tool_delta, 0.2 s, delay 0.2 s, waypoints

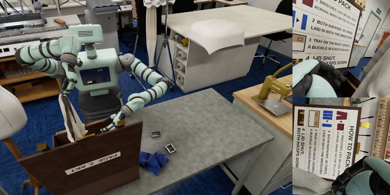R -335 424 595, -52 71 -47, 68 1 -74, 0, tips 16 37 103, 18 47 106, 6 38 102. L -220 657 640, -91 40 -7, -8 1 100, 46, tips 12 -10 104, 18 -68 105, 4 -69 105. Base. Camera 935, -1 61 80, 100 2 0

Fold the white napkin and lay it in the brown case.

R497497498490501490500t502531480i497473485m498494496 L500505495501500499501t500500500i500499500m499500500 B500499500
